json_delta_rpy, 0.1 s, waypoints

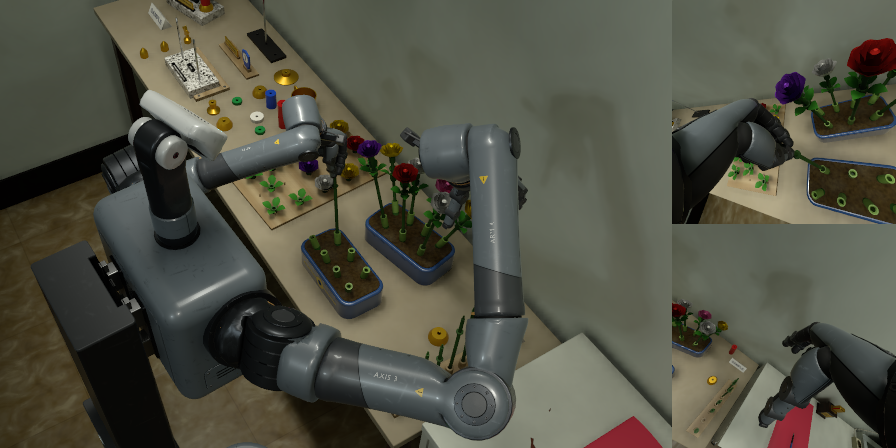R 500 -175 1366, 0 0 -100, 100 0 0, 96, tips 17 -13 122, 29 106 124, 6 107 125, -18 107 121. L 539 294 1032, -8 -21 -97, -86 -48 17, 0, tips 18 -40 123, 24 -54 124, 6 -52 125, -13 -42 58. Base. Camera -193 -765 2333, 37 54 -76, 83 -56 1

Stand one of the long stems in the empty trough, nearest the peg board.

{"right": {"position": {"x": -0.6, "y": 0.2, "z": -0.4}}, "left": {"position": {"x": -0.2, "y": -0.2, "z": -0.4}, "thumb": {"thumb_x": -1.0, "thumb_y": 3.0, "thumb_z": -0.5}, "index": {"index_x": 0.5, "index_y": -5.0, "index_z": 0.5}, "middle": {"middle_x": 0.0, "middle_y": -5.0, "middle_z": -0.5}, "ring": {"ring_x": 0.0, "ring_y": 1.3, "ring_z": 4.0}}}
